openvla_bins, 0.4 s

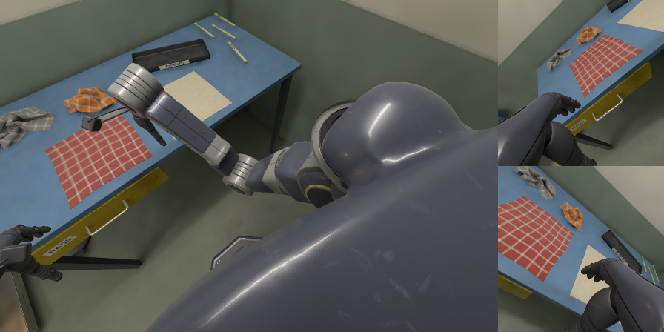R -286 -108 560, 0 47 88, -64 -68 36, 96, tips 15 -12 123, 21 106 124, 4 106 125, -13 107 122, -28 104 102. L -439 189 412, 0 47 88, 64 68 -36, 96, tips 15 12 123, 21 -106 124, 4 -106 125, -13 -107 122, -28 -104 102. Base. Head -40 62. Camera 1477, 0 -47 -88

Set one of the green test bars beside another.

128 128 128 128 128 128 255 128 128 128 128 128 128 128 128 128 128 128 128 128 128 128 128 128 128 128 128 128 255 128 128 128 128 128 128 128 128 128 128 128 128 128 128 128 167 38 152 128 128
